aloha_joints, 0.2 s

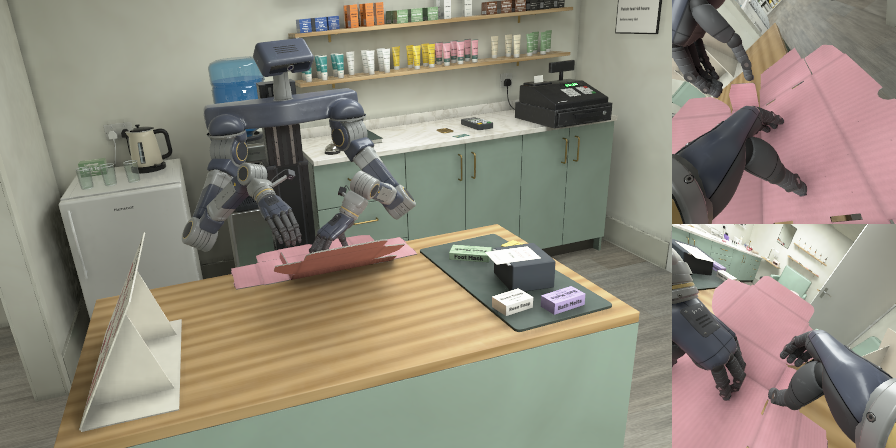R joints 39 43 -60 118 24 -81 36, 511 -90 970, 27 21 -94, 94 15 31, 51, tips 15 14 124, 21 80 125, 4 80 126, -12 80 122, -28 83 110. L joints 25 47 -53 89 65 -85 -38, 475 23 875, 1 -3 -100, -18 98 -3, 96, tips 16 11 123, 21 -104 125, 4 -105 125, -13 -105 122, -28 -103 103. Torso joints 529. Base. Camera 1959 -285 1555, -91 20 -35, 25 97 -8
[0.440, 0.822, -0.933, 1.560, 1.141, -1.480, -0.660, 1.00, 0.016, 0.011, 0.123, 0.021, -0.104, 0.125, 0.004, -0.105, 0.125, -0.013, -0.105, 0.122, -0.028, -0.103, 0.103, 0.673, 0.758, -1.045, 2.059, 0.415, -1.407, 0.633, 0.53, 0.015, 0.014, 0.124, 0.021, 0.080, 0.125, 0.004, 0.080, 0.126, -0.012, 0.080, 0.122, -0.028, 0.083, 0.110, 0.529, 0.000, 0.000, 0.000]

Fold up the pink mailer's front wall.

[0.426, 0.825, -0.939, 1.519, 1.132, -1.474, -0.670, 0.89, 0.017, 0.006, 0.125, 0.021, -0.104, 0.125, 0.003, -0.102, 0.126, -0.013, -0.105, 0.121, -0.028, -0.103, 0.103, 0.671, 0.761, -1.042, 2.057, 0.417, -1.409, 0.633, 0.53, 0.015, 0.013, 0.125, 0.021, 0.080, 0.126, 0.004, 0.080, 0.126, -0.012, 0.081, 0.122, -0.028, 0.083, 0.110, 0.528, -0.005, 0.000, 0.000]
